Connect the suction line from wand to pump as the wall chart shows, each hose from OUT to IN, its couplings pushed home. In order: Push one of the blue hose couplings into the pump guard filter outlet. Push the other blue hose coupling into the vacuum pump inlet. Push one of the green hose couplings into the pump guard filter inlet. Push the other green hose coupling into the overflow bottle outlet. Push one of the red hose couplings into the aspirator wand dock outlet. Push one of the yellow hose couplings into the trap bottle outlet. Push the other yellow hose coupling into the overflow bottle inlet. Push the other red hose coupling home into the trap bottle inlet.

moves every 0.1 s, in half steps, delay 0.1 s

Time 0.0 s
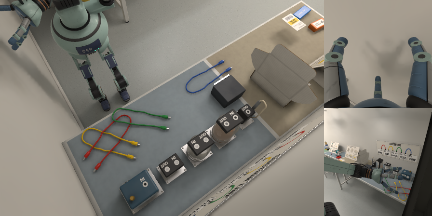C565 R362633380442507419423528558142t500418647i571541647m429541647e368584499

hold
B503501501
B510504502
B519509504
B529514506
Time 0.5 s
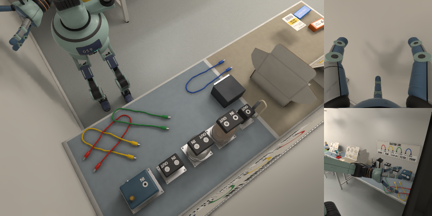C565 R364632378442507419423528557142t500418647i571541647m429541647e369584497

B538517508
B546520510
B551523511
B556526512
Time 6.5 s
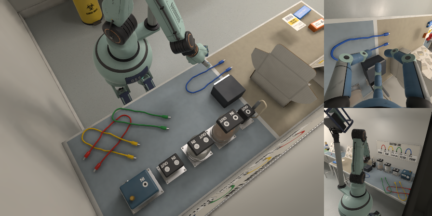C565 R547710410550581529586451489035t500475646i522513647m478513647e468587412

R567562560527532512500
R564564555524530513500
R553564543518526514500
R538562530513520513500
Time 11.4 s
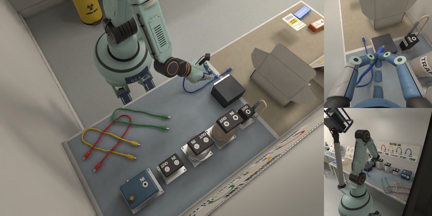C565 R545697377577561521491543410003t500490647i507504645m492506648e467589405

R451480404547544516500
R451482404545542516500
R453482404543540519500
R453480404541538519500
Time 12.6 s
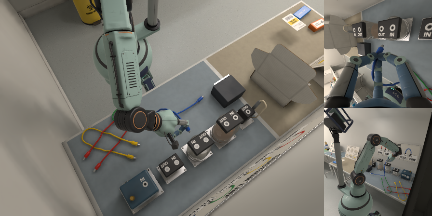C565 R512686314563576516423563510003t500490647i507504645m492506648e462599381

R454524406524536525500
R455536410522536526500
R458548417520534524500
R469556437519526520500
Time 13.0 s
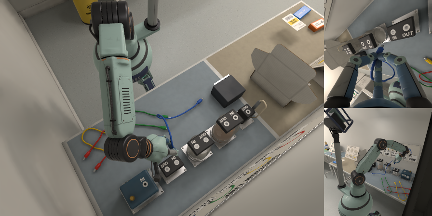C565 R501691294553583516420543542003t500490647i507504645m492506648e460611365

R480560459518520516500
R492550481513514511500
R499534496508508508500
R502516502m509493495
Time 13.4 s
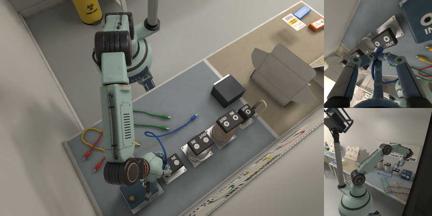C565 R496703284545587520424526559003t500490647i507504645m492506648e460624355

hold
R500500500
hold
hold
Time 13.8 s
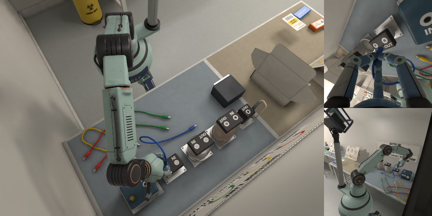C565 R496705284544588520424524560003t500490647i507504645m492506648e461625354

hold
hold
hold
hold
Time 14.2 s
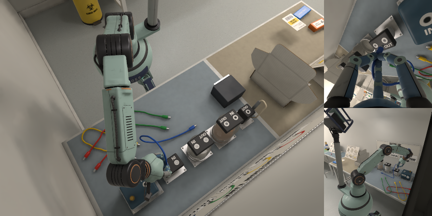C565 R496705284544588520424524560003t500490647i507504645m492506648e461625354

hold
hold
hold
hold
R501508494508502500500
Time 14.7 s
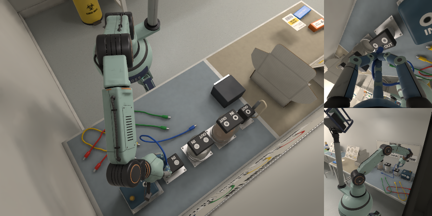C565 R496705284544588520424524560003t500490647i507504645m492506648e461625354

R501518485516502500500
R499522480520500499500
R500520484518500498500
R503516493510502500500
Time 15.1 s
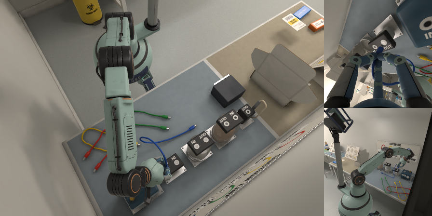C565 R496708282544585529424518563003t500490647i507504645m492506648e461635348

R503512503
R504510507
R503510505
R500512502
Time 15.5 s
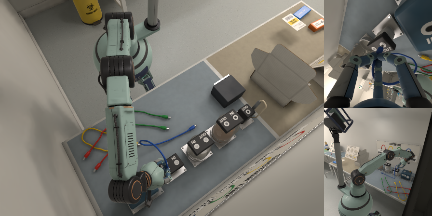C565 R497711282544584532425515564003t500490647i507504645m492506648e461640346

R500512500
R500510498
Rm510493494
hold
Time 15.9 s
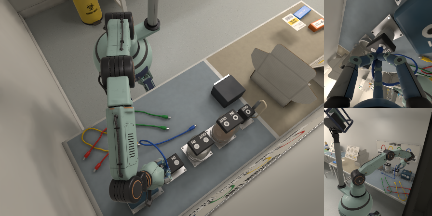C565 R497713282544584532425515564002t500490647i506504644m492506648e461640346

hold
hold
hold
hold
R500512500
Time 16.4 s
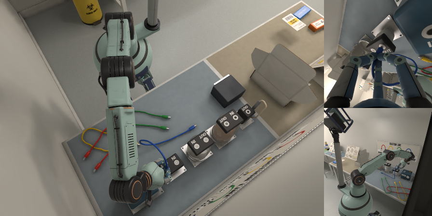C565 R497713282545584532425515564002t500490647i506504644m492506648e461641346

R500518500
R500522500
R500524500
R500530500
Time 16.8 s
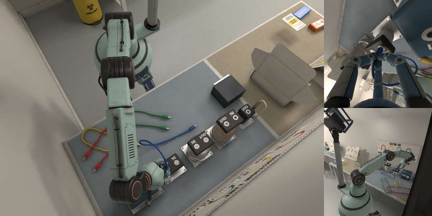C565 R496714282545584532425516564002t500490647i506503644m492506648e461641345

R500532500
R500528500
hold
hold
hold
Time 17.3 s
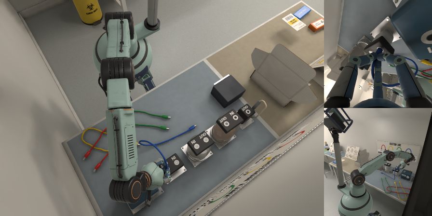C565 R496716282545583532425516564002t500490647i505503644m490505648e460642345

R502510500t500505497i500500499m509495495
R502498500t500498499i506503502m501499498
R502492500500500502500t500490500i512507503m493504499
R502488500t500488500i514508503m490506499
R500484500t500489500m489505499
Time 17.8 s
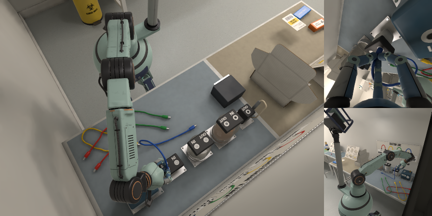C565 R496715282545583532425515564009t500487646i510505645m489507647e461641345

R498482498t500495500m490505500
R486472493m493503500
R473460492497496497500m495502500
R458442506482482486500
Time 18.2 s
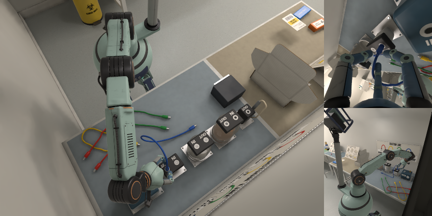C565 R495711281544584532425515564032t500477646i520511647m478513646e460640346

R452428525467468475500m502499500
R460434550463462472500
R474452567463458472500m504498500
R490468574461454474500
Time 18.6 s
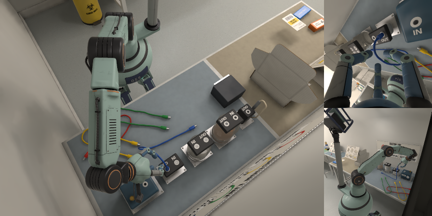C565 R487697286551582525418538543032t500477647i520511647m478513646e455624354

R499480576460452476500
R509490576458450477500
R517498574458450477500
R523506566457450481500
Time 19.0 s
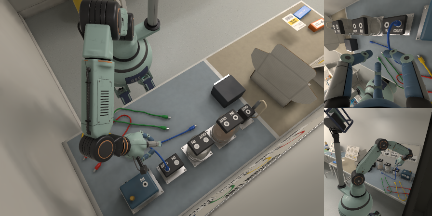C565 R486692302558579519420560498030t500477647i520511647m480511646e454607369

R527510564453448482500
R530514561453448484500
R533516556454448486500
R534522552454446486500
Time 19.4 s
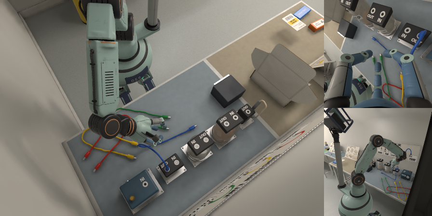C565 R492694316562577515438559449030t500477647i520511647m480511646e456599380

R537528547452446488500
R538532539455446490500
R541538534455446490500
R542546521455444490500
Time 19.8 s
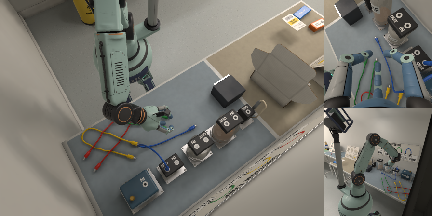C565 R500700326562577512470538412030t500477647i520511647m480511646e459596385

R540552511455444492500
R541560501454446494500
R542564494454446494500
R542568494454444494500
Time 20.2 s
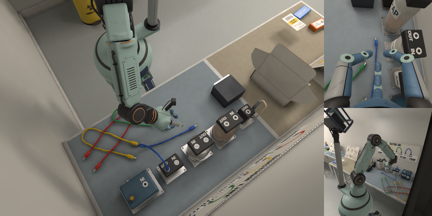C565 R509711329562578512511506401030t500477647i520511647m480511646e463599380

R540572497458446495500
R537572502465452498500
R530566505473462498500
R520548508485478499500
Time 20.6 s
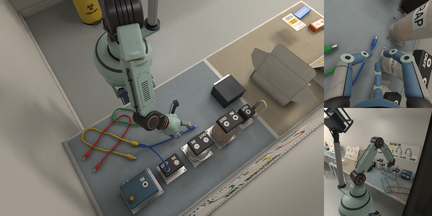C565 R518727328559580511549476416030t500477647i520511647m480511646e469608372

R512530508
R505514505498500500500
hold
R500500500
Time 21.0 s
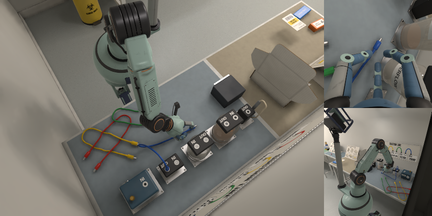C565 R521735330558581512557471423030t500477647i520511647m480511646e473612368

hold
hold
R514520509500506492500
R526536517503510485500
R522534514
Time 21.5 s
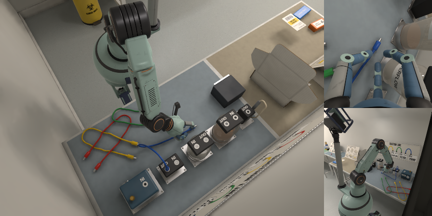C565 R523736330560579511554469422030t500477647i520511647m480511646e473613368

R510522506t500505500i495497500m503498501
R503514503500502498500
R500512502t500505500m504498500
R500512500t500505500i495497500m505497500
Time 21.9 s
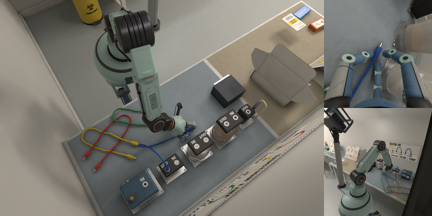C565 R526742332564576510551468420025t500480647i517510647m482510647e475617364

R500510500t500505500i495497500m505497500
R500510500t500504500m504497500
R502510498t500503501i495497500m504497500
R502510500t500498501i498499499m504496500
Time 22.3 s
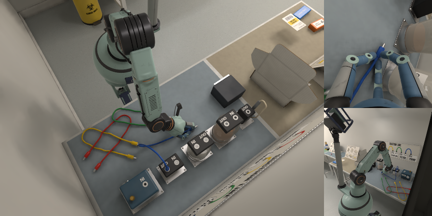C565 R526743332564576509550468420013t500487646i514508647m488508647e475618364

Rm504496500
Rm505496499
Rt500500501i496498498m502498498
Rt500504499i490495496m506495496
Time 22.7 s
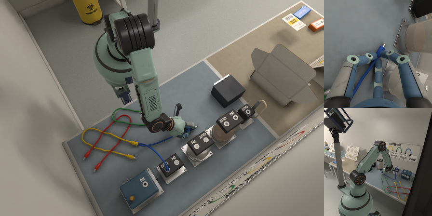C565 R526743332564576509550467420011t500488646i515508648m491507647e475618363

Ri489494495m507495495
Rt500504498
R502506500
R502486500498498502500
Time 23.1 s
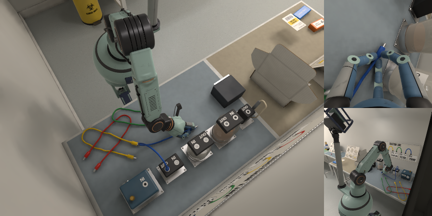C565 R526743332565576509550467420010t500489646i515508648m491507647e475618363

R498462500495494503500
R484432502485486506500
R462416505478480509500i497499499
R437424504475478514500i498499499
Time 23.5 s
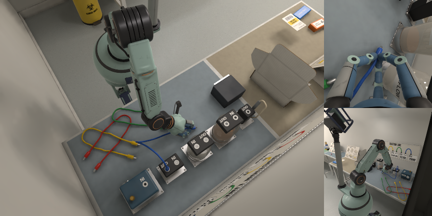C565 R524735332562578509555464424003t500489645i507504644m492507646e473612369

R420440498476476520500
R415450480472474523500t500500501i501501501m501497499
R420454463468472524500t500503499i497498499m505495497
R429454449467470526500
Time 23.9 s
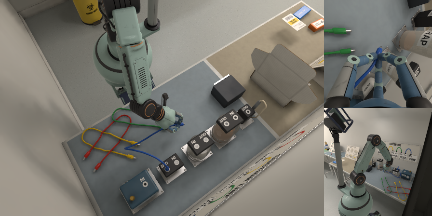C565 R508721331551586502571459443004t500489646i507504644m492507646e466599382

R436454437467468528500t500504498i496498498m506494496
R443456431467468528500t500504498
R447458432468468530500
R449458432468468530500
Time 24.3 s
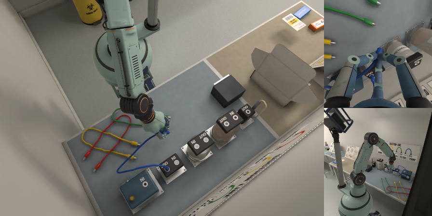C565 R494711318534593490589464471003t500489646i506503645m492506646e462595388

R451458429468468532500
R454458426471468533500
R461460421471470533500
R470462413470470531500
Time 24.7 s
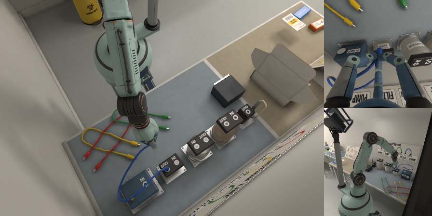C565 R483702303516595474599483500003t500489646i506503644m492506646e461594390

R478466406472470531500
R487474400474470531500
R498486402478472528500
R502512420485476524500
